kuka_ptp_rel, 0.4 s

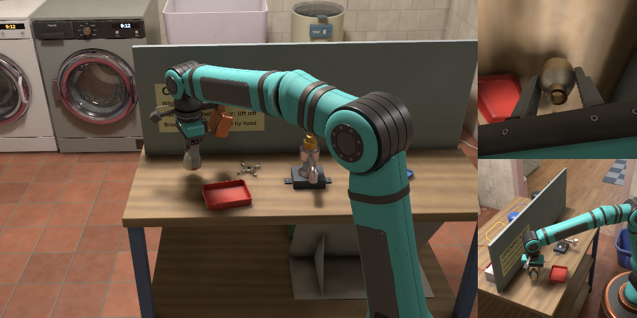R joints -16 12 90 0 78 109, 751 194 913, 0 -1 -100, 100 -6 0, 48. Camera -412 582 1646, 78 -35 -52, -42 -91 -2

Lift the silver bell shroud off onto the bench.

PTP_REL {A1 -0.24, A2 0.88, A3 1.49, A4 0.27, A5 -2.39, A6 3.44}
GRIP(39.7)
